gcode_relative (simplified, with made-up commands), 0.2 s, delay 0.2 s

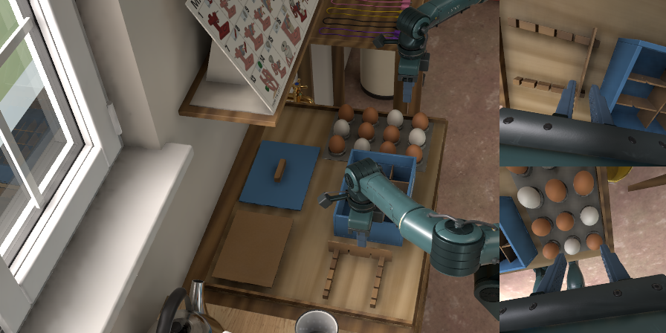R 384 -341 171, 0 0 -100, -18 -98 0, 53. L 504 72 87, 0 0 -100, -19 -98 0, 22. Base. Camera 513 1111 1428, 15 -68 -72, -99 -10 -11

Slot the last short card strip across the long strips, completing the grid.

T2 G91 G1 X0.8 Y-0.4 Z-21.4
